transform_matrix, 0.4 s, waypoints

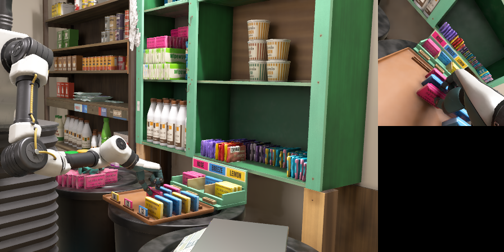R 388 -371 695, 22 -17 -96, 94 -21 26, 5, tips 15 32 124, 16 61 125, 7 44 72, -10 40 64, -21 39 58. Base. Camera -635 -1417 1087, 75 65 -11, 66 -75 2
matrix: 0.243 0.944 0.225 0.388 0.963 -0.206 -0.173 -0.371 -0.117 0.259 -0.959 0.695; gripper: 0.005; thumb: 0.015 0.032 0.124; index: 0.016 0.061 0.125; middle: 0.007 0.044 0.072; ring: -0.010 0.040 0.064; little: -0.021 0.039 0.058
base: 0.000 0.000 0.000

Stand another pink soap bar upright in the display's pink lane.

matrix: 0.243 0.944 0.225 0.390 0.963 -0.207 -0.173 -0.371 -0.117 0.259 -0.959 0.728; gripper: 0.000; thumb: 0.016 0.046 0.120; index: 0.017 0.048 0.121; middle: 0.007 0.044 0.068; ring: -0.010 0.040 0.060; little: -0.021 0.039 0.055
